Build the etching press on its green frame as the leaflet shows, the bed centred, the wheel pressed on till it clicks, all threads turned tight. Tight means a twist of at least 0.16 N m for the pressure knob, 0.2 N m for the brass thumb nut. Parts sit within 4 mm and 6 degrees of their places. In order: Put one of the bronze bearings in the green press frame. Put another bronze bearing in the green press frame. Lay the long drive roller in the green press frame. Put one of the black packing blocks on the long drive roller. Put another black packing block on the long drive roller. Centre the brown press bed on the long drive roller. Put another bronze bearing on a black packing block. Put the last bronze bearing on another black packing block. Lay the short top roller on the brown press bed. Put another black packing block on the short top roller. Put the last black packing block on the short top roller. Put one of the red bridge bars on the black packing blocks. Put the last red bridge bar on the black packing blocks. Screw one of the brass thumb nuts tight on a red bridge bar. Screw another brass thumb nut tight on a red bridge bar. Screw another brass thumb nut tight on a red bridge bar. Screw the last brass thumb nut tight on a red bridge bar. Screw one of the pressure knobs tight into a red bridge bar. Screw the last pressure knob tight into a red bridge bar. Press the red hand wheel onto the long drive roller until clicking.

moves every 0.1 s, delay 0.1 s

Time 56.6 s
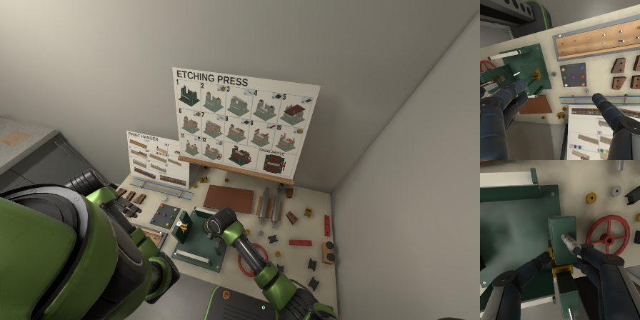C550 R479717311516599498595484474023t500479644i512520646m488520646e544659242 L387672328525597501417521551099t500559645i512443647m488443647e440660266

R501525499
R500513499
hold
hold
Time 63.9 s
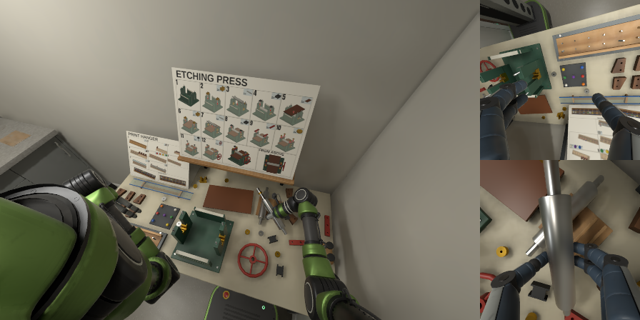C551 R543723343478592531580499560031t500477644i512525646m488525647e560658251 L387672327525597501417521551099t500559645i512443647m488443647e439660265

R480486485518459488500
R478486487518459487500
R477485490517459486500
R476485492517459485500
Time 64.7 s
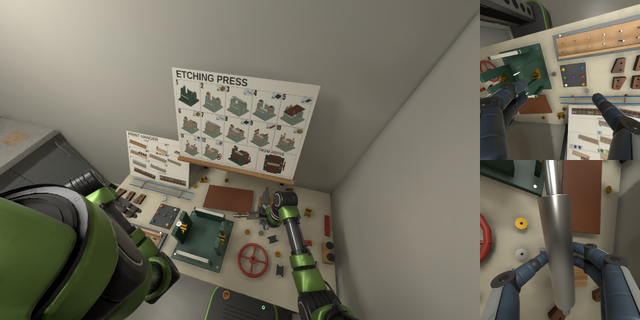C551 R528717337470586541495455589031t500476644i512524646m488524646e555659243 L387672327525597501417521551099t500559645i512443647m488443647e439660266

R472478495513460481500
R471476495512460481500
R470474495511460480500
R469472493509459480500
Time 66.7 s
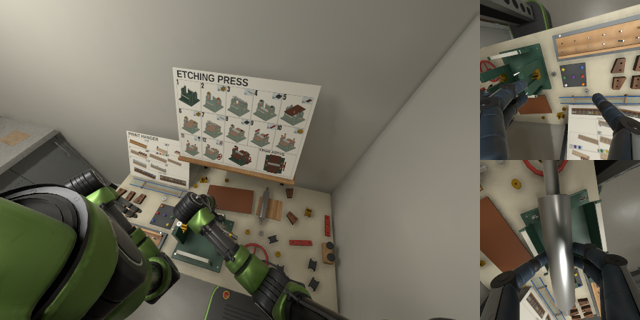C551 R464691320494600492456490411031t500476644i512524646m488524647e525650254 L387672327525597501417521551099t500559645i512443647m488443647e440660266

R486511492498489501500
R495504495499495501500
hold
hold
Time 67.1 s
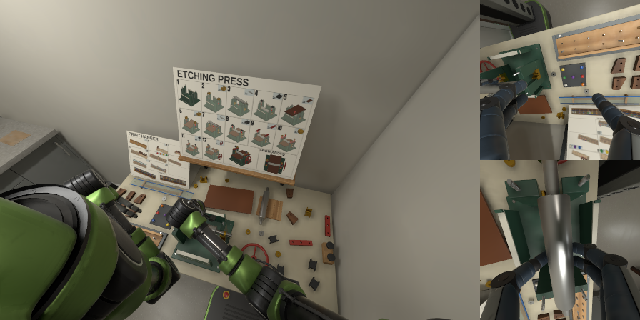C551 R457698317497599487474486405031t500476644i512524646m488524647e522649254 L387672327525597501417521551099t500559645i512443647m488443647e441660265

hold
hold
hold
hold
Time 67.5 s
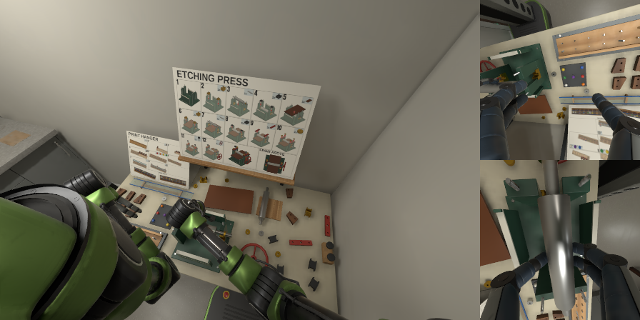C551 R456698317497599486474486404031t500476644i512524646m488524647e522649254 L387672327525597501417521551099t500559645i512443647m488443647e440660266

hold
R501504499
R502516499
R502530499
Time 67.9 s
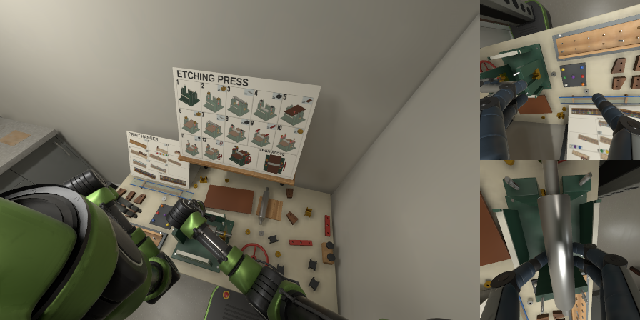C551 R456699317496599487474486404031t500476644i512524646m488524647e522649254 L387672327525597501417521551099t500559645i512443647m488443647e440660266

R502537499500500499500
R501536499
R501531499
R501522499
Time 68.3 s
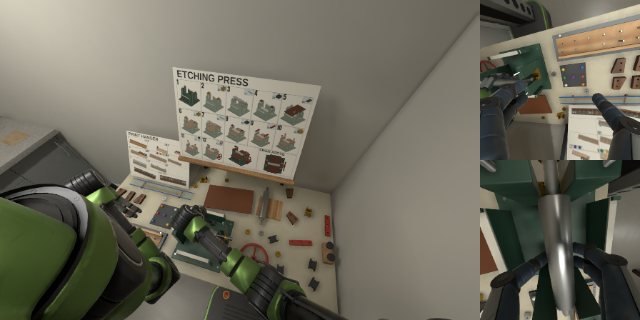C551 R457713317497599486474486405031t500476644i512524646m488524647e522649254 L387672327525597501417521551099t500559645i512443647m488443647e440660266

R501516499
R501512499
R501510499
R501509499
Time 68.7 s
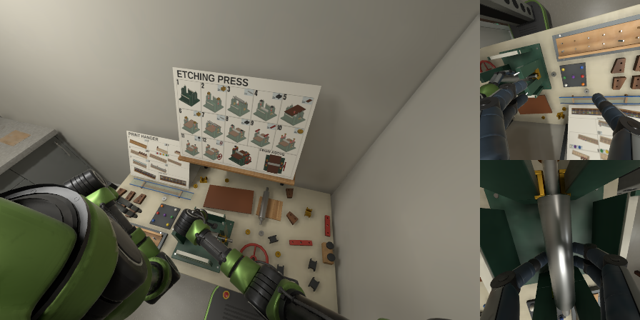C551 R457720317498599486474486405031t500476644i512524646m488524647e521648255 L387672327525597501417521551099t500559645i512443647m488443647e440660266

R500507499
R500503499
hold
hold
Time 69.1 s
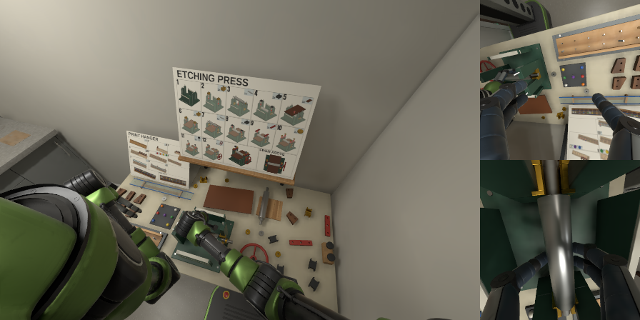C551 R457724317497599486474486405031t500476644i512524646m488524646e520648255 L387672327525597501417521551099t500559645i512443647m488443647e440660265

hold
R502500498500501500500t500526489i500481493m500480493
R501498498t500509497i500493498m500493498
R502487498t500499500i500501500m500501500
R502474499t500498500i500502500m500502500
R507459501501502499500t500498500i500503500m500503500
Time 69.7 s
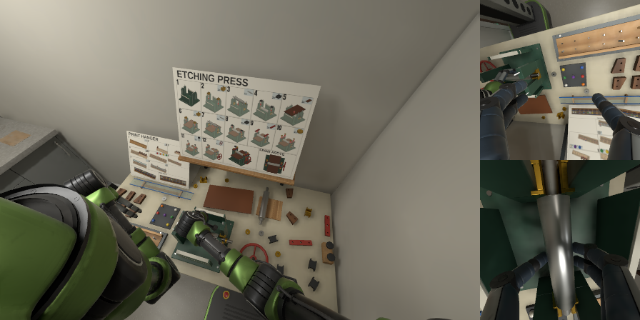C550 R456724317497599487473486405034t500474645i512525646m488525647e520648256 L387672328525597501417521551099t500559645i512443647m488443647e440660266

R516452503501505498500t500497500i500504500m500504500
R531447507502511497500t500493500i500507500m500508500
R545446509502516496500t500493501i500506500
R558454505502522495500
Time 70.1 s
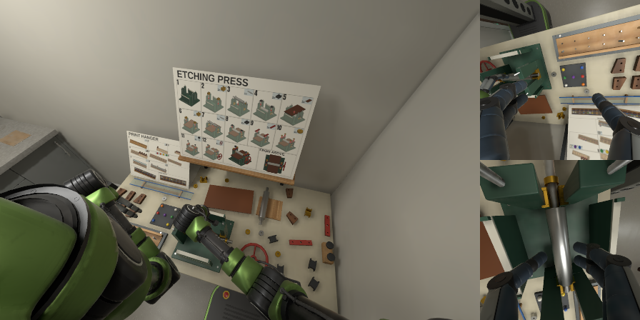C550 R460709319498599488468488406042t500471645i512529646m488530647e523650254 L387672328525597501417521551099t500559645i512443647m488443647e440660266

R567465499502525494500i500502500
R575482491502528493500
R581496484502529494500t500499500i500501500
R584508479501530494500
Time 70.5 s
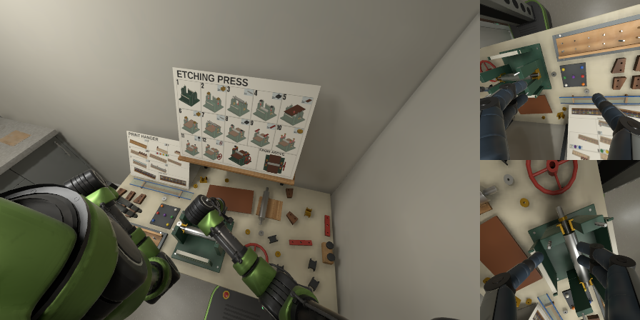C550 R480696320500600491445493417051t500466646i512533646m488534647e532654251 L387672328525597501417521551099t500559645i512443647m488443647e440660266

R585515477502529495500
R584521476502529495500
R584524476502529495500
R583526476502529495500
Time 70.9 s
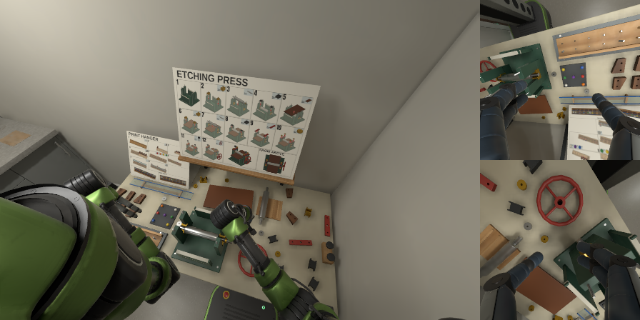C550 R507700314502600493420498439051t500465646i512534646m488534647e545659241 L387672328525597501417521551099t500559645i512443647m488443647e440660266

R582527475502529495500
R581528474502530495500
R580529473502531495500
R579529472502533495500
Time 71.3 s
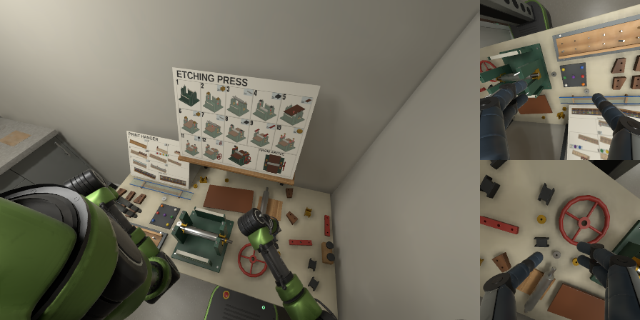C550 R533709306504600494405502469052t500465646i512534646m488534647e556661229 L387672328525597501417521551099t500559645i512443647m488443647e439660266

R579529471502535494500
R579530470502536493500
R578530470502536493500
R574530471502535493500
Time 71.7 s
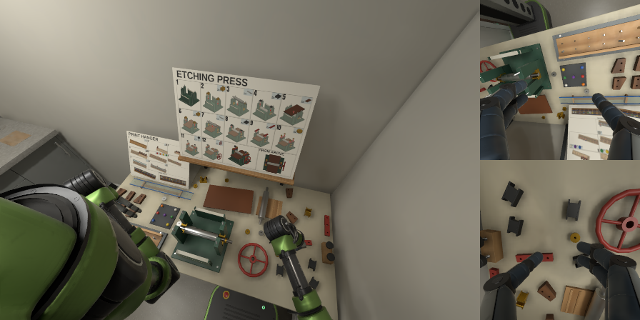C550 R559718298507600494401508507052t500465646i512534646m488534647e560661219 L387672328525597501417521551099t500559645i512443647m488443647e439660266

R568529472502533493500
R554527478502526494500
R538523484502518495500
R521516491501509497500
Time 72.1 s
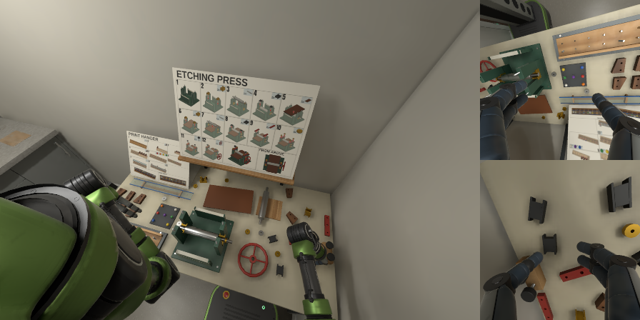C550 R581727289511599492411513543052t500465646i512534646m488534647e557661216 L387672328525597501417521551099t500559645i512443647m488443647e439660266

hold
hold
hold
hold
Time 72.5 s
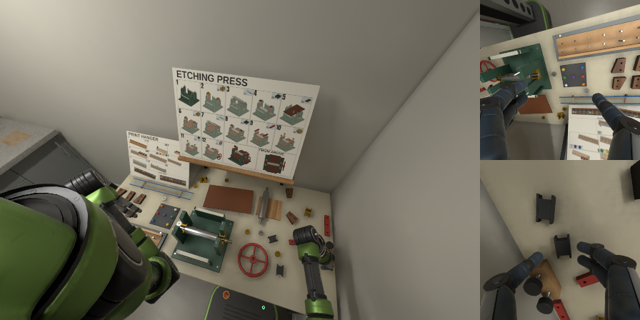C550 R587731287513599492415515550052t500465646i512534646m488534647e557661216 L387672328525597501417521551099t500559645i512443647m488443647e439660266

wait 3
R500510500500498500500t500504500i500496500m500496500
R501520501500495500500t500509498i500494499m500493499
R501526501500495500500t500503500i500497500m500497500
R501524501t500510498i500493499m500492499
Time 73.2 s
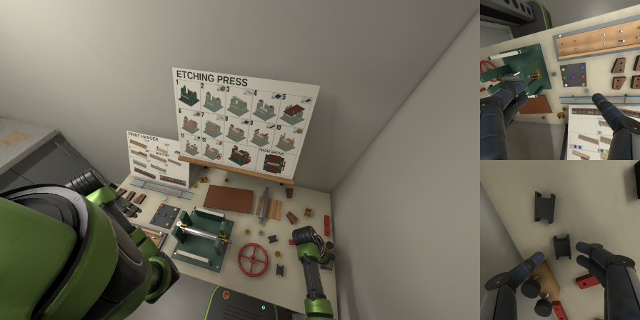C550 R587734288513599492414516548045t500469645i512531646m488531647e557661217 L387672328525597501417521551099t500559645i512443647m488443647e439660266

R500516500t500498501i500501501m500501501
hold
Rm500503500
Ri500501500
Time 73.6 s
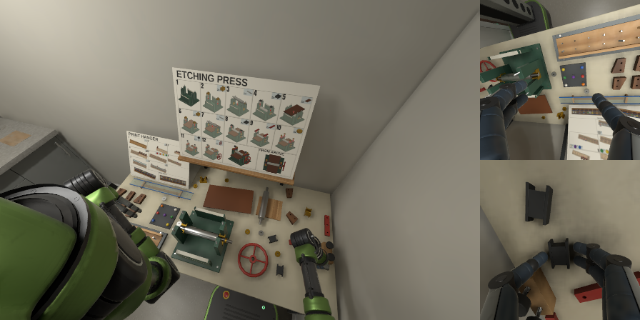C550 R587740288514599493412516546041t500471645i512529647m488529647e557661218 L387672328525597501417521551099t500559645i512443647m488443647e439660266

hold
hold
Rt500509500i500491500m500492500
Rt500512500i500488500m500488500
Rt500511500i500488500m500488500
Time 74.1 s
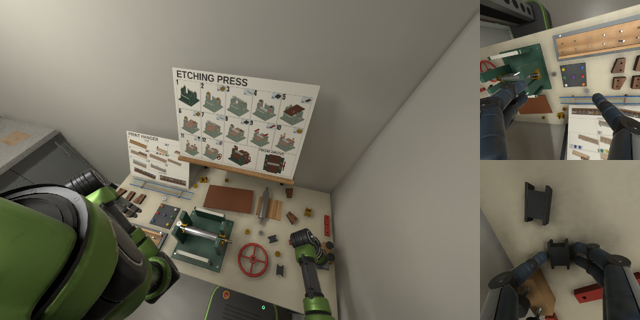C550 R587741288514599493412516546035t500474646i512526647m488526646e557661218 L387672328525597501417521551099t500559645i512443647m488443647e439660266

Rt500509497i500493498m500494498
Rt500520491i500485494m500486495
Rt500531483i500477489m500477490
Rt500530483i500474488m500475489
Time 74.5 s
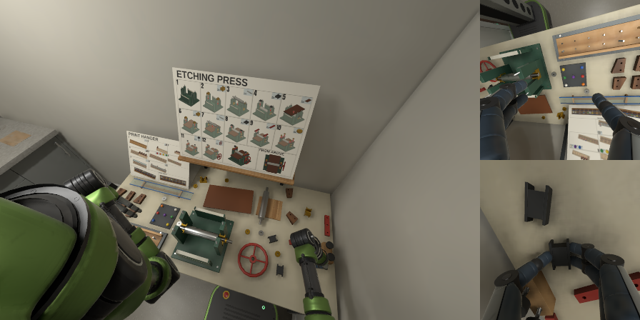C550 R587740288514599493412516546024t500481644i512521647m488521646e557661218 L387672328525597501417521551099t500559645i512443647m488443647e439660266

R500498499t500530484i500472488m500473488
R498492499501501500500t500529485m500472488
R495484499503503500500
R488483500507510502500
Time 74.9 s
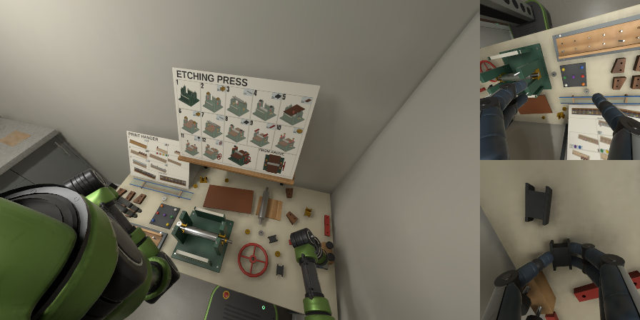C550 R586739288514599493413515546022t500482643i512521647m488522646e557661218 L387672328525597501417521551099t500559645i512443647m488443647e439660266

R479486501512517503500
R468493504517526505500
R459497505520533508500
R453499506521538511500
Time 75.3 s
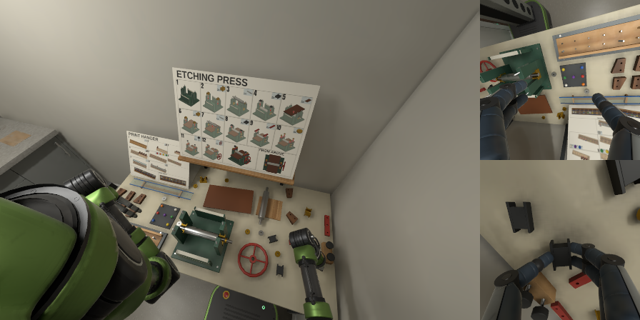C550 R579735290510599505423505564022t500482643i512521647m488522646e557660215 L387672328525597501417521551099t500559645i512443647m488443647e439660266

R450498506521540513500
R448495507519541515500t500528486i500471487
R447492507516542517500
R445487509512542519500
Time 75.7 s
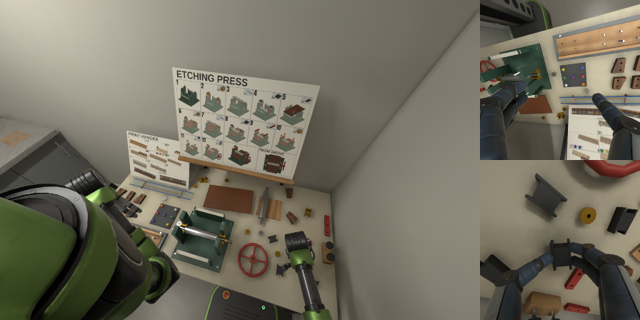C550 R562734293504597525459479589022t500482643i512521647m488522646e559660210 L387672328525597501417521551099t500559645i512443647m488443647e439660266

R444483509508543520500
R442478510503543520500
R441473511499544521500
R441469512496544520500
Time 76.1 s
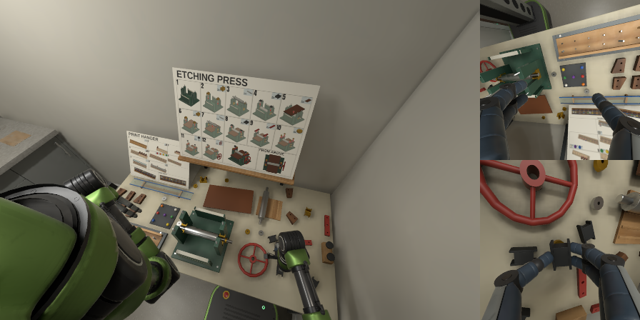C550 R544729296499594533511467594022t500482643i512521647m488522646e560660209 L387672328525597501417521551099t500559645i512443647m488443647e439660267

R441466513493544520500
R441464514491543519500
R441463513489543518500
R441462514488544517500
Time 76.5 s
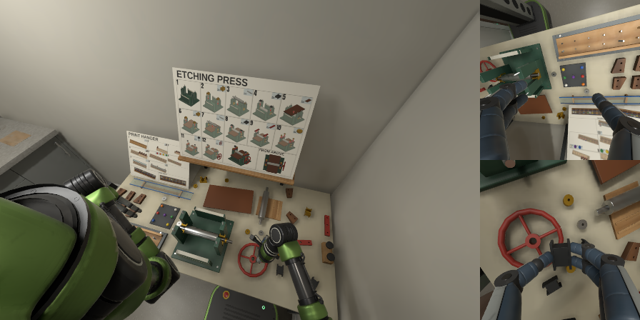C550 R525718301495596528560481578022t500482643i512521647m488522646e561660214 L387672328525597501417521551099t500559645i512443647m488443647e439660266

R441461513488544515500
R441461513487544514500
R440462513487544513500
R440464513486545512500t500527487m500471487
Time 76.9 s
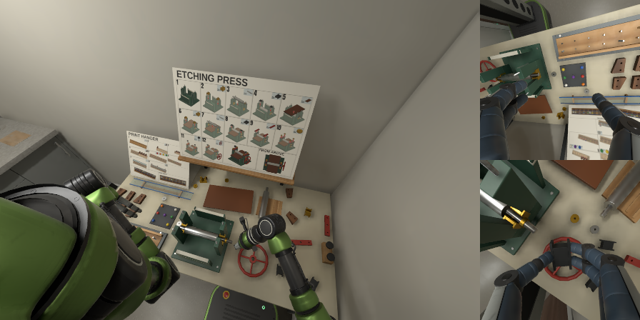C550 R506706305491598518591501541022t500482643i512521647m488522646e559661222 L387672328525597501417521551099t500559645i512443647m488443647e439660266

R441466514486544511500
R446472513487540509500
R454479510489534507500
R467491507493524505500
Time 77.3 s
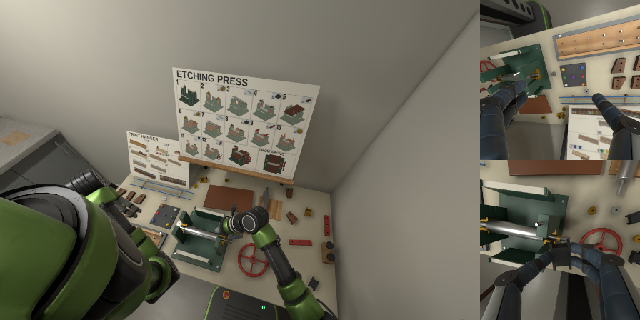C550 R487696309487599507599513493022t500482644i512521647m488521646e555661230 L387672328525597501417521551099t500559645i512443647m488443647e439660266

R479499504496516503500
R490503501498508502500
hold
hold
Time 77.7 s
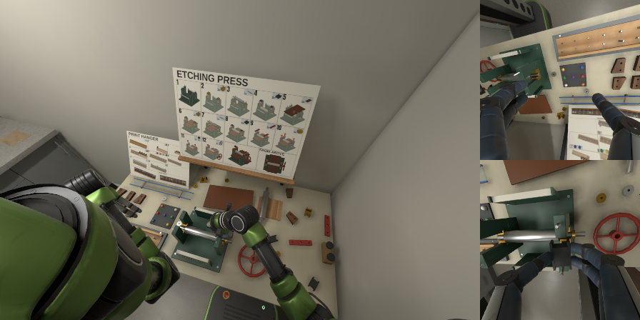C550 R480695311485599504595515474022t500482644i512521647m488521646e553661234 L387672328525597501417521551099t500559645i512443647m488443647e440660266

hold
hold
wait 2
R500502500500501497500
R499505501500501493500
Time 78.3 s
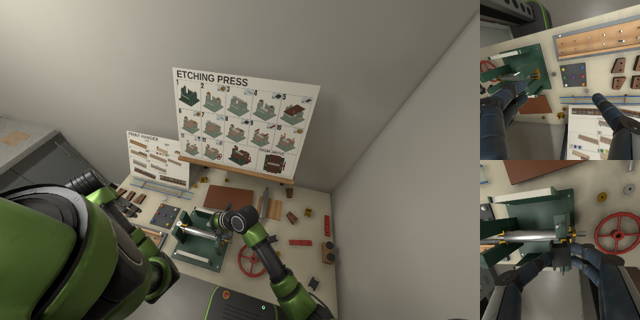C550 R480696311485599504595516474022t500482644i512521647m488521646e553661234 L387672328525597501417521551099t500559645i512443647m488443647e440660266

R498508501500501491500
R498510501500501490500
R499510500
R500511499t500527488i500471486m500471486
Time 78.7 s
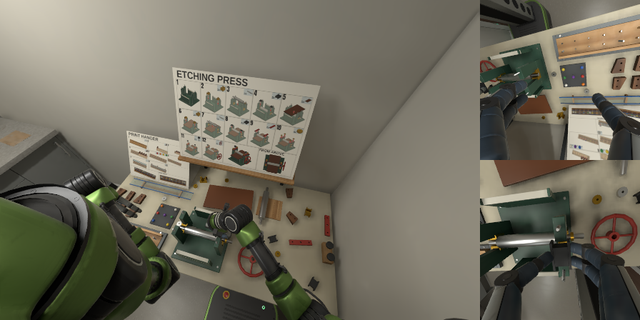C550 R479699312495600504596506473022t500482644i512521647m488521646e550660236 L387672328525597501417521551099t500559645i512443647m488443647e440660266

hold
hold
R501502499
hold
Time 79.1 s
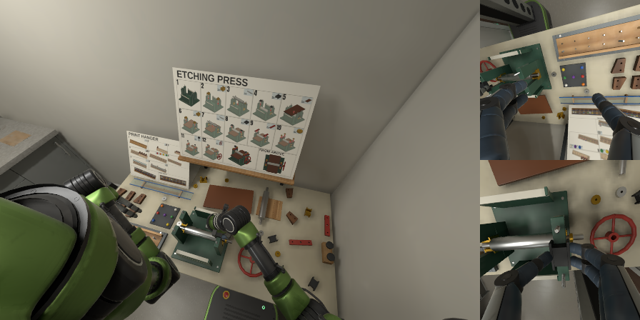C550 R479701312497600504596504473023t500481644i512520646m488521646e550660237 L387672328525597501417521551099t500559645i512443647m488443647e440660266

hold
hold
R501508499
R501518499
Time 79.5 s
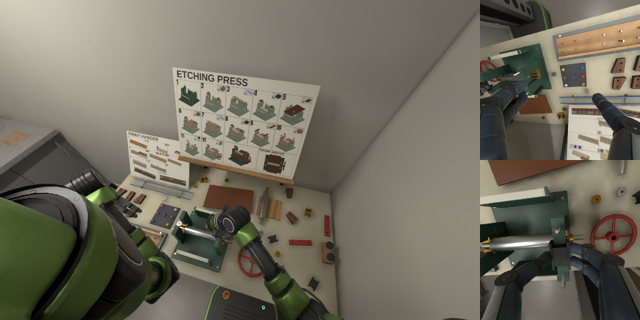C550 R479701311496600504596504473023t500481644i512520646m488520646e550660237 L387672328525597501417521551099t500559645i512443647m488443647e440660266

R501530499
R501536499
R500534499
R500528499
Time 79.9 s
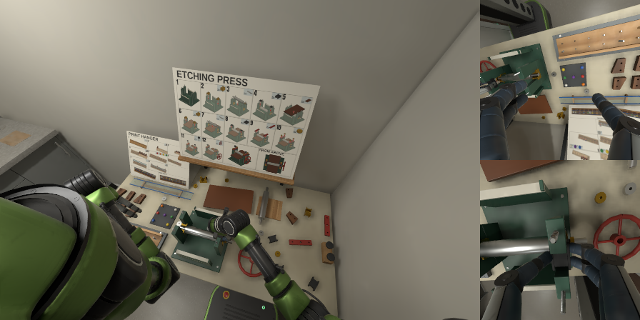C550 R479710312497600504596504473023t500481644i512520646m488520646e550660236 L387672328525597501417521551099t500559645i512443647m488443647e439660266

R501517499
hold
hold
hold
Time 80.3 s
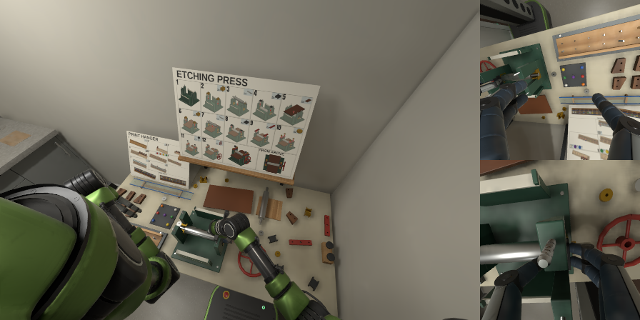C550 R479716312496600504596504473023t500481644i512520646m488520646e550660236 L387672328525597501417521551099t500559645i512443647m488443647e439660266

hold
R500500499501501500500t500515495i500485495m500485495
R500498499t500501500i500499500m500499500
R500488499t500499500i500501500m500501500
R500476499t500498500i500502500m500502500
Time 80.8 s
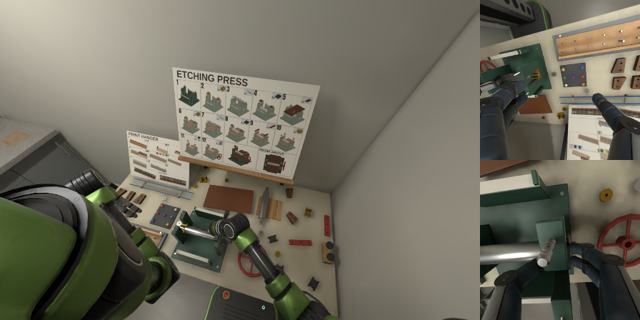C550 R479716312496600504596505472025t500479645i512522647m488522646e550660236 L387672328525597501417521551099t500559645i512443647m488443647e439660266

R501462499t500497500i500503500m500503500
R502455498t500492500i500507500m500507500
R508458496t500492500
R517468494499499499500m500504500
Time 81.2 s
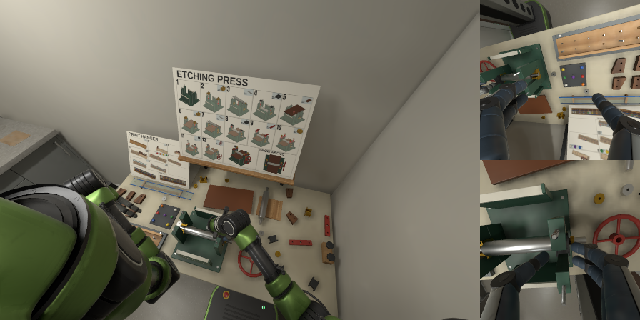C550 R479705311496600505596505472036t500473645i512527647m488527646e551660235 L387672328525597501417521551099t500559645i512443647m488443647e440660266

R533483489
R547495484
R560509478
R566519473499499499500
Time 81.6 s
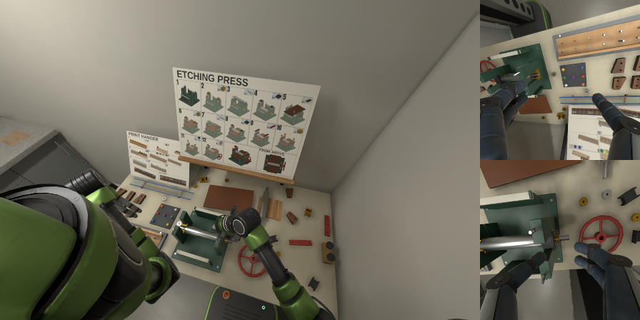C550 R490699308497600504596504473043t500470645i512530647m488530646e554661231 L387672328525597501417521551099t500559645i512443647m488443647e440660266

R569528470
R569532469499498499500
R568534468498498498500
R567535468
